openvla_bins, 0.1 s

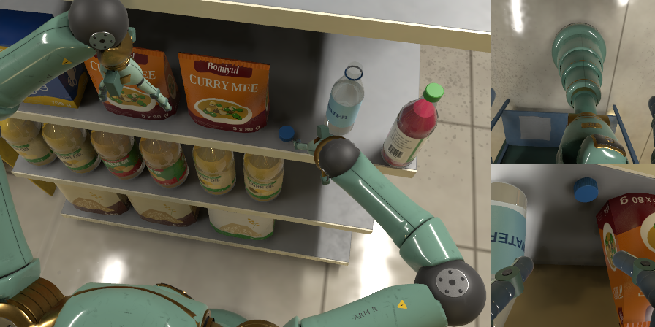R 132 -46 924, -11 -23 97, -98 16 -7, 45, tips 0 -28 96, 0 28 97. L -166 -92 703, 3 43 90, 98 15 -10, 83, tips 0 50 96, 0 -49 97. Camera 1972, -3 -43 -90

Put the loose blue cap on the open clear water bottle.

123 129 145 136 126 124 140 128 128 128 128 128 128 128 128 128 128 128 128 255 128 128 128 128 128 128
